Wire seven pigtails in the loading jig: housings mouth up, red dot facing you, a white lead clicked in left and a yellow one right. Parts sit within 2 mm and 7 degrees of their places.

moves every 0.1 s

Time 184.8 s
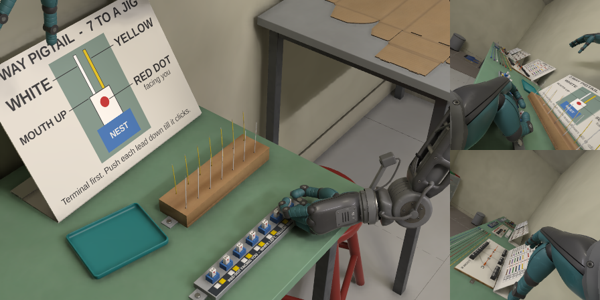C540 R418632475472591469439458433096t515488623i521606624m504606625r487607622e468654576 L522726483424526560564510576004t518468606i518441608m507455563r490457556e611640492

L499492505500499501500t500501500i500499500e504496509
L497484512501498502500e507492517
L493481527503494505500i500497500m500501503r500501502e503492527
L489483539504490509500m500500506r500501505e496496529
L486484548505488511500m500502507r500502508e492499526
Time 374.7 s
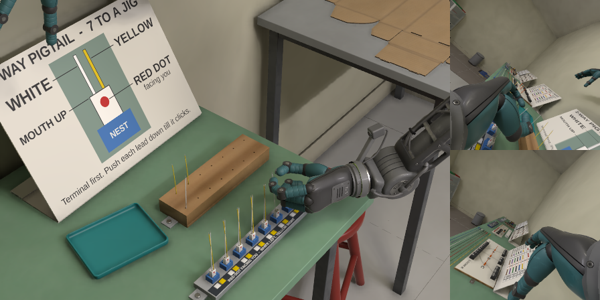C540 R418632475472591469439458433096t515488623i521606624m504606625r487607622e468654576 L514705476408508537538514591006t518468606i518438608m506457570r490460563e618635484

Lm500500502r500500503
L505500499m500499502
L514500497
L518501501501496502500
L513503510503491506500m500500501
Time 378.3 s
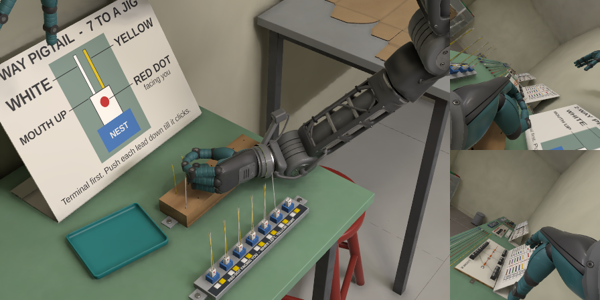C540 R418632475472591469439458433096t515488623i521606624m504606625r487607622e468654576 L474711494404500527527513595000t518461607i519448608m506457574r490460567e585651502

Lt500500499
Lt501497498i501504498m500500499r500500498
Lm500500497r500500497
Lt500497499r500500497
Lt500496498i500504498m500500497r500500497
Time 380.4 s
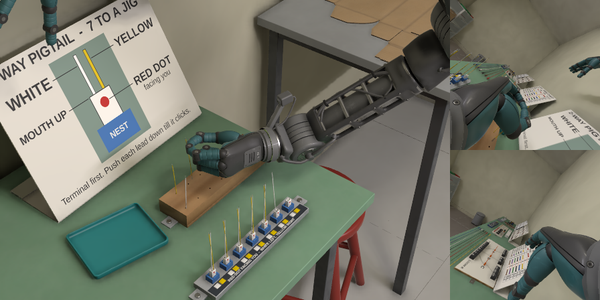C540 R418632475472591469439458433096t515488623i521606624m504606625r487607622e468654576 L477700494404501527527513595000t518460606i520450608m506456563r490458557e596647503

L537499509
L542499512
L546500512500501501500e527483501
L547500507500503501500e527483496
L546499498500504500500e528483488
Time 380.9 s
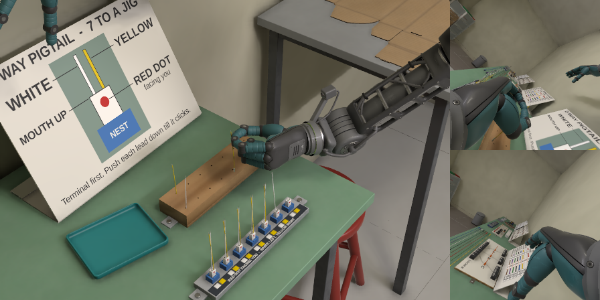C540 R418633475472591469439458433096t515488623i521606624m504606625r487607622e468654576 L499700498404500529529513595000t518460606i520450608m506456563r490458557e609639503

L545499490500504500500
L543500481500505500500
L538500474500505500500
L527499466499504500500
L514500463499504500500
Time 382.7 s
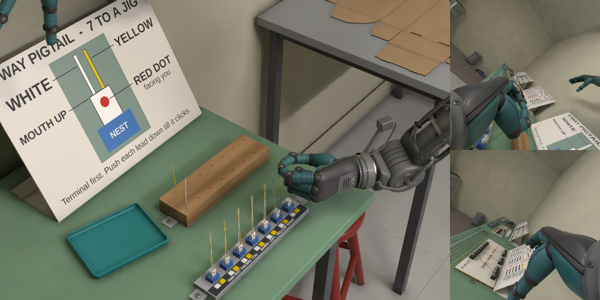C540 R418633475472591469439458433096t515488623i521606624m504606625r487607622e468654576 L517700478408501538538514591000t518460606i520450608m506456563r490458557e620633484

L495506491
L497505494
L499503497
L500502499
L500502500500500499500
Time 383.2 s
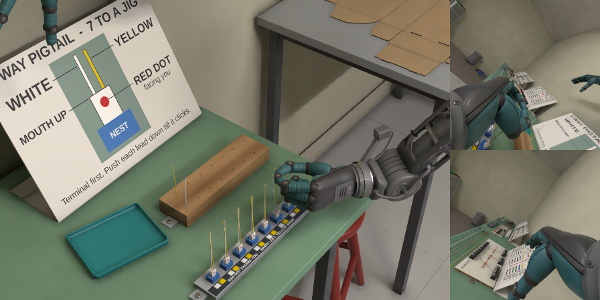C540 R418632475472591469439458433096t515488623i521606624m504606625r487607622e468654576 L515703476408501538538514591000t518460606i520450608m506456563r490458557e618635483

L501502501
hold
L501501501
L500501501
L500502501
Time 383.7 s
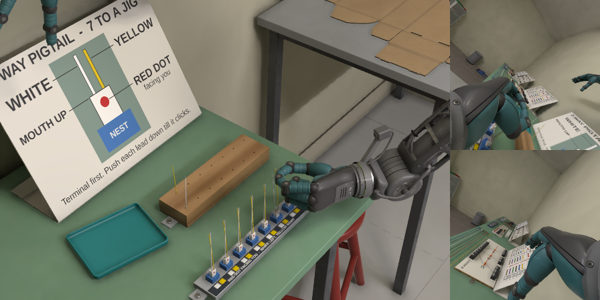C540 R418632475472591469439458433096t515488623i521606624m504606625r487607622e468654576 L515703476408502538538513591000t518460606i520450608m506456563r490458557e618635483

hold
L500501499
hold
hold
hold
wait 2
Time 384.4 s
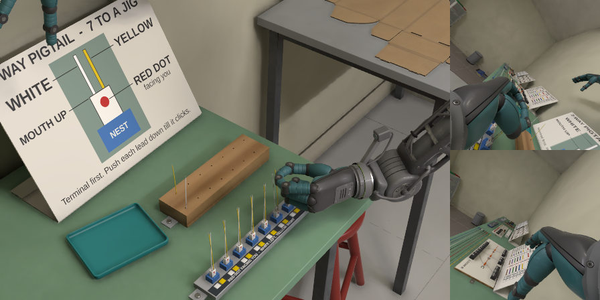C540 R418633475472591469439458433096t515488623i521606624m504606625r487607622e468654576 L515704476408502538538513591000t518460606i520450608m506456563r490458557e617636483

L501496501
L501492503
L503491507
L504494509
L504497507
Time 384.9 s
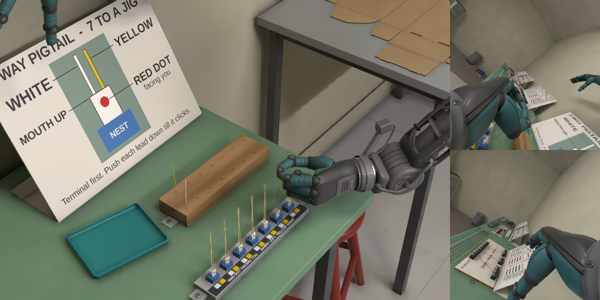C540 R418632475472591469439458433096t515488623i521606624m504606625r487607622e468654576 L516701478408502538538513591000t518460606i520450608m506456563r490458557e620633484

hold
L500499500
hold
hold
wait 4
L497503496
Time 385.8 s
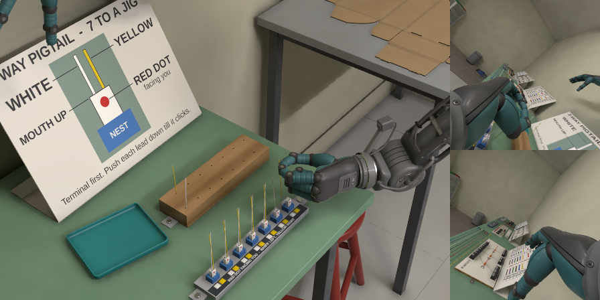C540 R418632475472591469439458433096t515488623i521606624m504606625r487607622e468654576 L517700479408502538538513591000t518460606i520450608m506456563r490458557e620633485

L495505492
L495504491
L497503494
L499502497
hold
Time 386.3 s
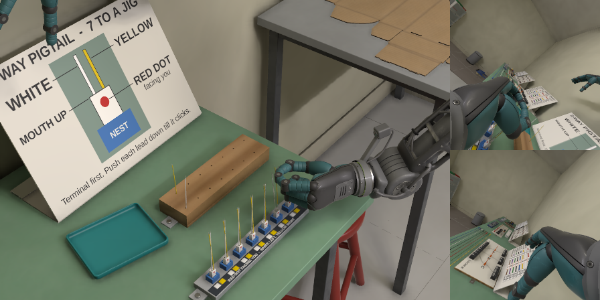C540 R418633475472591469439458433096t515488623i521606624m504606625r487607622e468654576 L515702476408502538538513591000t518460606i520450608m506456563r490458557e618635483

hold
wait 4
L501498503
L503496505
L504495508
L504496508
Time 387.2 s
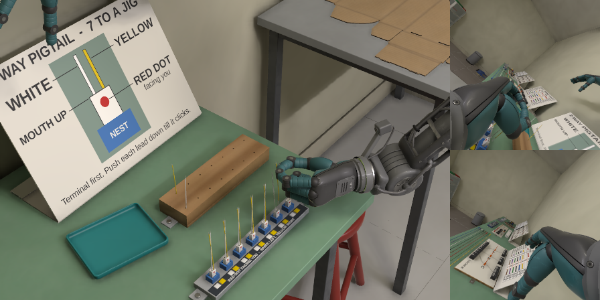C540 R418632475472591469439458433096t515488623i521606624m504606625r487607622e468654576 L516701477408502538538513591000t518460606i520450608m506456563r490458557e620634484

L502497506
hold
hold
hold
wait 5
L499503495
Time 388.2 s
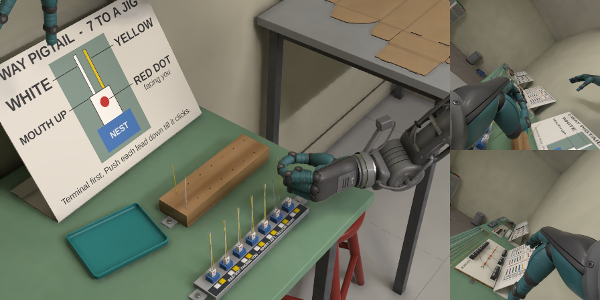C540 R418632475472591469439458433096t515488623i521606624m504606625r487607622e468654576 L516700479408502538538513591000t518460606i520450608m506456563r490458557e620633485

L497505491
L496505490
L497504494
hold
hold
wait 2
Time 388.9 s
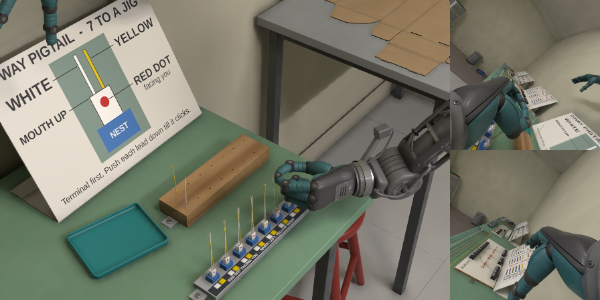C540 R418632475472591469439458433096t515488623i521606624m504606625r487607622e468654576 L515702476408502538538513591000t518460606i520450608m506456563r490458557e618635483

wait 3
L500501500
hold
L500501500
L500502500
hold
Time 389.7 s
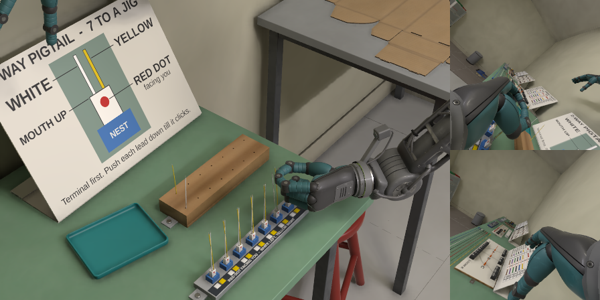C540 R418632475472591469439458433096t515488623i521606624m504606625r487607622e468654576 L515703476408502538538513591000t518460606i520450608m506456563r490458557e618635483

L501502500
hold
L501502501
hold
L500501501
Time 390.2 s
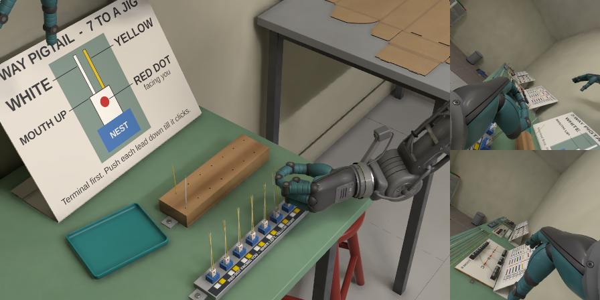C540 R418632475472591469439458433096t515488623i521606624m504606625r487607622e468654576 L515704476408502538538513591000t518460606i520450608m506456563r490458557e618635483

L500501500
hold
hold
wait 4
L501497501
L501493502
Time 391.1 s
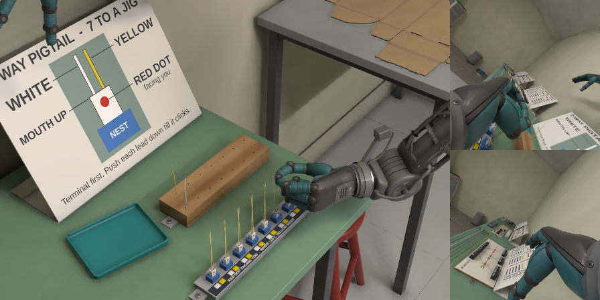C540 R418633475472591469439458433096t515488623i521606624m504606625r487607622e468654576 L516703476408502538538513591000t518460606i520450608m506456563r490458557e618635483

L503491506
L504493509
L503496508
hold
hold
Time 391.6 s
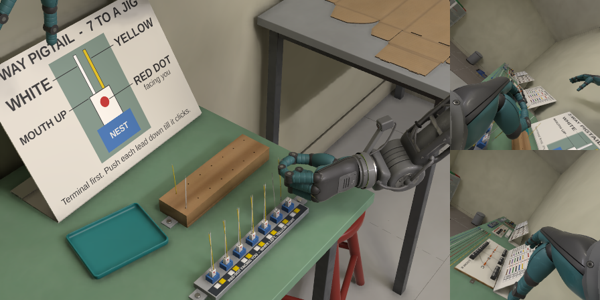C540 R418632475472591469439458433096t515488623i521606624m504606625r487607622e468654576 L517700479408502538538513591000t518460606i520450608m506456563r490458557e620633484

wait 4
Lt501496498
hold
hold
L497502495
L494505491
L493505490
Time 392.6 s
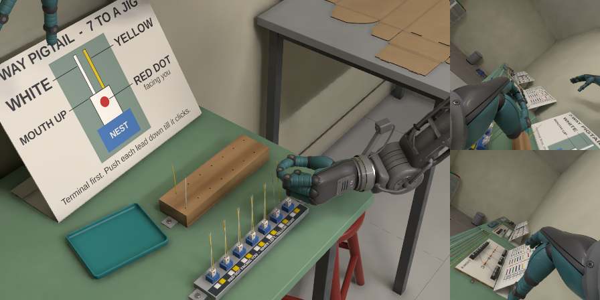C540 R418633475472591469439458433096t515488623i521606624m504606625r487607622e468654576 L516701477408502538538513591000t518460606i520450608m506456563r490458557e619634484

L496504494
L499502497
hold
hold
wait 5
L500501500
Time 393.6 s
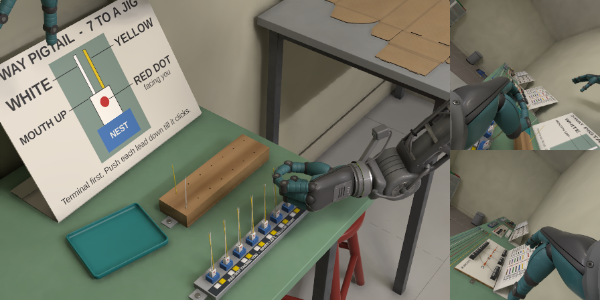C540 R418632475472591469439458433096t515488623i521606624m504606625r487607622e468654576 L515702475408502538538513591000t518460606i520450608m506456563r490458557e618635483

L500502500
hold
L500502501
hold
L500502501
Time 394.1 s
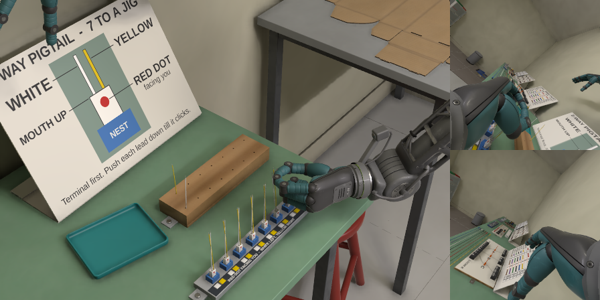C540 R418632475472591469439458433096t515488623i521606624m504606625r487607622e468654576 L515703476408502538538513591000t518460606i520450608m506456563r490458557e617636483

hold
L501501500
L501501500
hold
L500501500
hold
L500501500
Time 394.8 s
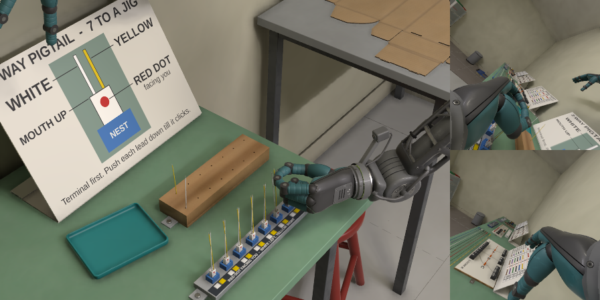C540 R418632475472591469439458433096t515488623i521606624m504606625r487607622e468654576 L515704476408502538538513591000t519460606i520450608m506456563r490458557e617636483

hold
hold
Lr500499499
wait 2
L500496501
L501492503
L504491507
L506493510
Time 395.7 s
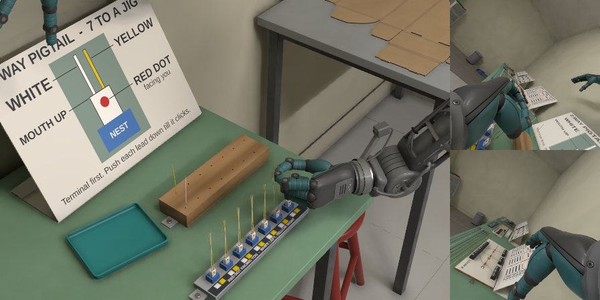C540 R418632475472591469439458433096t515488623i521606624m504606625r487607622e468654576 L515702477408502538538513591000t519460606i520450608m506456563r490457556e619634483

L505496508
hold
hold
hold
hold
hold
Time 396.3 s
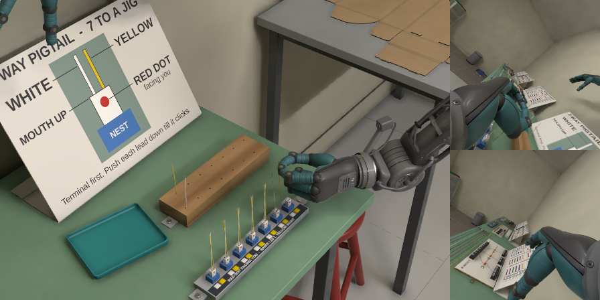C540 R418632475472591469439458433096t515488623i521606624m504606625r487607622e468654576 L517701479408502538538513591000t519460606i520450608m506456563r490457556e620633484

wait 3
L498503495
L497505490
L496505489
L498504493
L499502497
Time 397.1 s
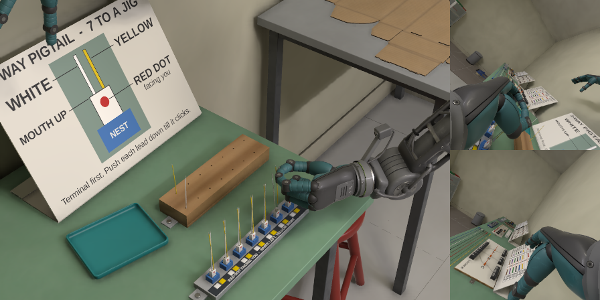C540 R418632475472591469439458433096t515488623i521606624m504606625r487607622e468654576 L515702475408502538538513591000t519460606i520450608m506456563r490457556e618635483

hold
hold
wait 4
L500501500
L500502500
hold
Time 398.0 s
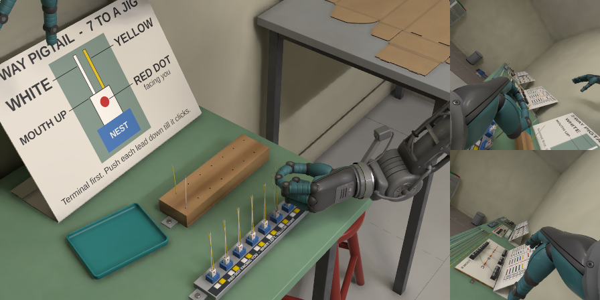C540 R418632475472591469439458433096t515488623i521606624m504606625r487607622e468654576 L515703475408502538538513591000t519460606i520450608m506456563r490457556e618635483

L500501500
L501502501
hold
hold
L500501500
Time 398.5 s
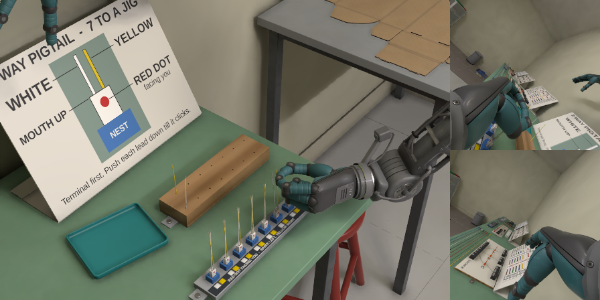C540 R418632475472591469439458433096t515488623i521606624m504606625r487607622e468654576 L516704475408502538538513591000t519460606i520450608m506456563r490457556e618635483

hold
L500502501
hold
L500501500
hold
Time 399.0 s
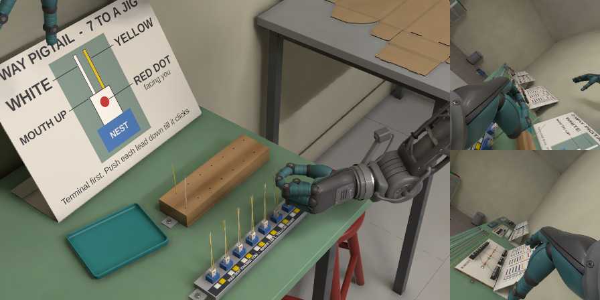C540 R418632475472591469439458433096t515488623i521606624m504606625r487607622e468654576 L516704476408502538538513591000t519460606i520450608m506456563r490457556e617636483

Lt499496498i501505496m500499499
hold
hold
hold
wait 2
Lt499497499i500504497
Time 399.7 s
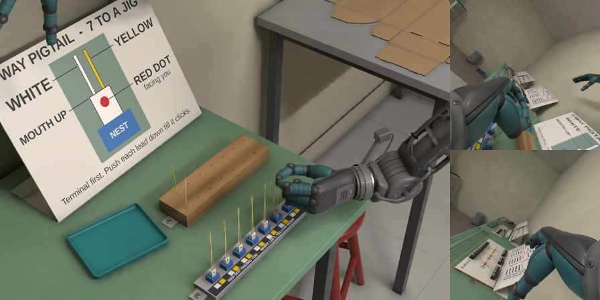C540 R418632475472591469439458433096t515488623i521606624m504606625r487607622e468654576 L516704475408502538538513591000t519460606i521450608m506455562r490457556e617636483

Lm500501501r500500501
L500502500t500499500i500502499m500500501
L500505500t500501500i500499500m500499500r500500499
Lt500503500i500497500m500499499r500500499
L500502500t500505500i500495500
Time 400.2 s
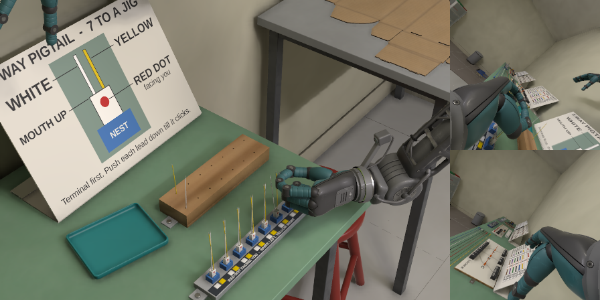C540 R418632475472591469439458433096t515488623i521606624m504606625r487607622e468654576 L516706475408502538538513591000t519461606i520449608m506454563r490457556e616636483

L506499499t500509501i500489500m500502504r500501503
L515498498499501500500t499506500i498491500m500501506r500501505
L519496503493504498500t499503500m500502509r500501505
L515494513484509495500m500501507r500501505
L510492522477512492500m500501505r500501505
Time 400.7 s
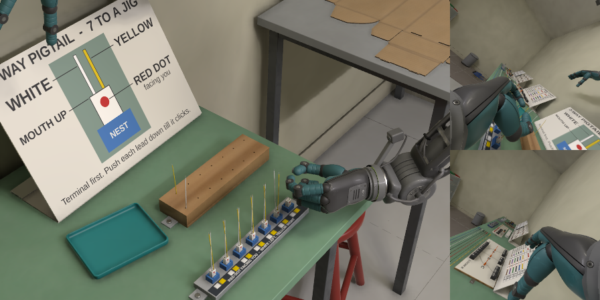C540 R418632475472591469439458433096t515488623i521606624m504606625r487607622e468654576 L522704477410509543544521587006t518468607i518438608m506457571r490458561e620633480

L507493527474513491500m500500503r500501504
L502495528474514491500r500501503
L495498529474515491500e509489498
L487501527473515491500
L481505524473514491500
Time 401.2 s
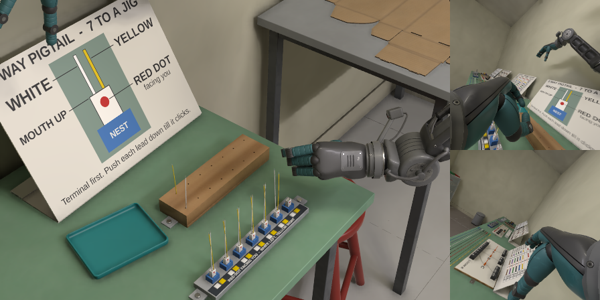C540 R418632475472591469439458433096t515488623i521606624m504606625r487607622e468654576 L522704492426544551567547557006t518468607i518438608m506457574r490460566e626626479

L477507519473514491500
L474509515474515491500
L473510511474515491500
L472512505473515491500
L472512500474514491500
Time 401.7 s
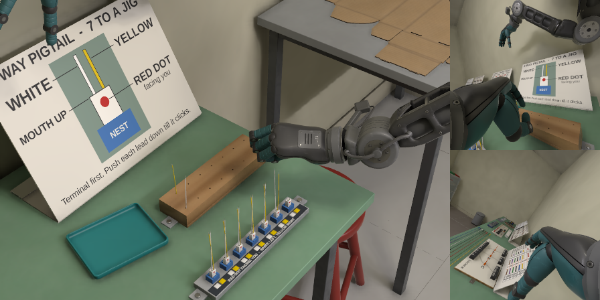C540 R418633475472591469439458433096t515488623i521606624m504606625r487607622e468654576 L510710499447575538584553513006t518468607i518438608m506457574r490460566e622630473

L473512494477512491500
L479510484484509494500
L486507472
L493508472498501499500
L497510481
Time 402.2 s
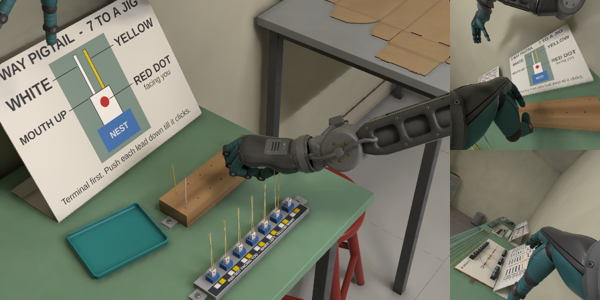C540 R418632475472591469439458433096t515488623i521606624m504606625r487607622e468654576 L501716489457587525588546490006t518468607i518438608m506457574r490460566e613634458

L499509493
hold
L500501499
hold
hold
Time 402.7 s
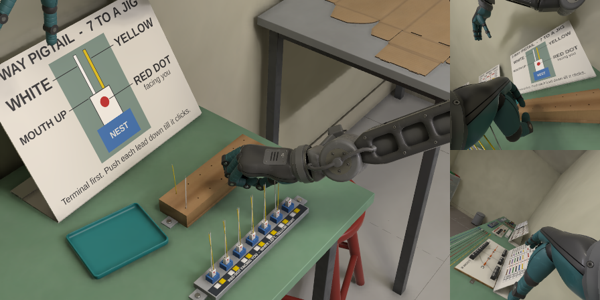C540 R418632475472591469439458433096t515488623i521606624m504606625r487607622e468654576 L500718487457587525588546490006t518468607i518438608m506457574r490460566e612634457

hold
hold
hold
L500500503
L499501505
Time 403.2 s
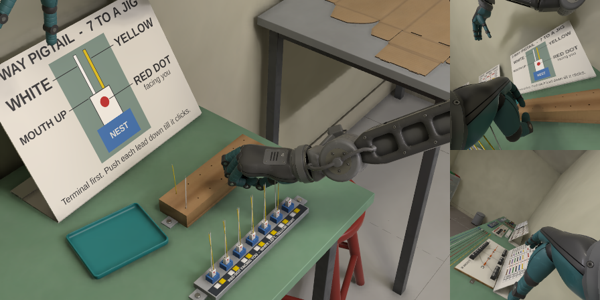C540 R418632475472591469439458433096t515488623i521606624m504606625r487607622e468654576 L500718487457587525588546490006t518468607i518438608m506457574r490460566e612634458

L499503505
L500504502
L501504500
L502505499
L502505498
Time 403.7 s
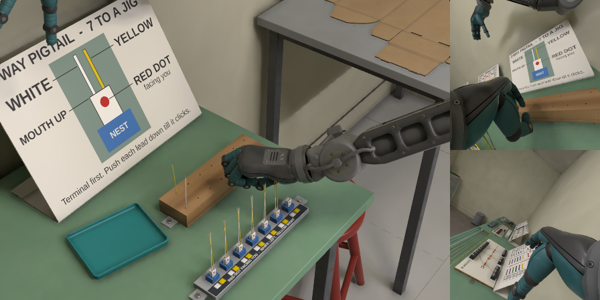C540 R418632475472591469439458433096t515488623i521606624m504606625r487607622e468654576 L501720488457587524588546490006t518468607i518438608m506457574r490460566e612635459

L502506497500500501500
L503506496501500503500
L505507497502500504500
L506510498
L507514499501500500500
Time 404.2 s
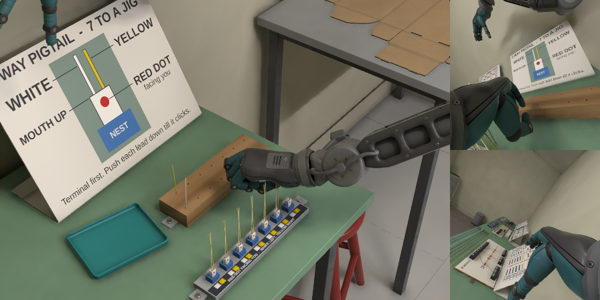C540 R418632475472591469439458433096t515488623i521606624m504606625r487607622e468654576 L501720486456587524587547490006t518468607i518438608m506457574r490460566e612635460

L508518500501500497500
L510521500501500494500
L510522501501500493500
L509521501502500493500
L507519501503500497500
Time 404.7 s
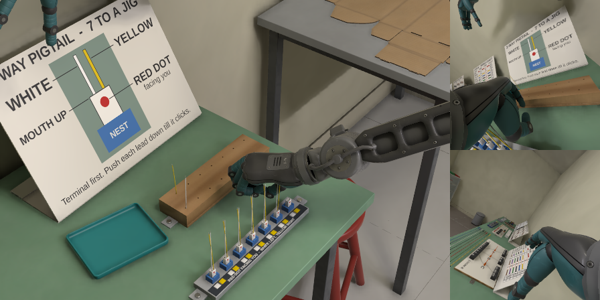C540 R418633475472591469439458433096t515488623i521606624m504606625r487607622e468654576 L505723485470593519594533488006t518468607i518438608m506457574r490460566e611633452

hold
hold
hold
hold
L496504503505500507500
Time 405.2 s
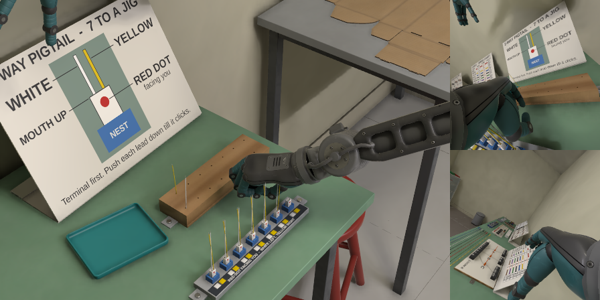C540 R418633475472591469439458433096t515488623i521606624m504606625r487607622e468654576 L506724485472594518594530488006t518468607i518438608m506457574r490460566e611632451

L490493505506500511500
L486485505507500514500
L488481503506500514500
L493483502
L498489506
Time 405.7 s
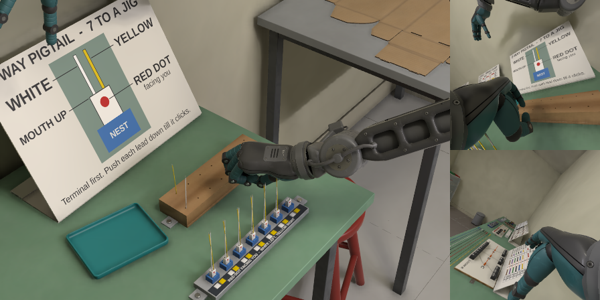C540 R418632475472591469439458433096t515488623i521606624m504606625r487607622e468654576 L501716487458588524589545490006t518468607i518438608m506457574r490460566e613633456

L501493518501500502500
L502494528502499502500
L496496526509492506500
L487497514517485510500
L481498503522481513500
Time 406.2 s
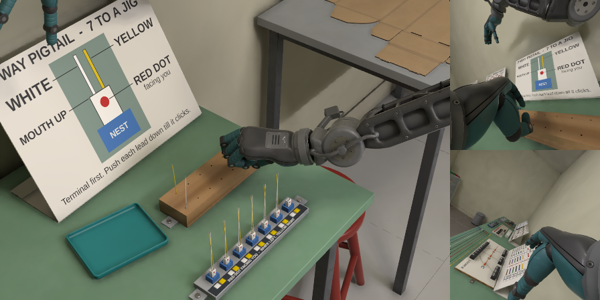C540 R418632475472591469439458433096t515488623i521606624m504606625r487607622e468654576 L498713497446578532584554509006t518468607i518438608m506457574r490460566e615636471

L480498498523480514500
L481499493524480514500
L482500492524480514500e477514541
L483500488524480514500
L485500487524480514500
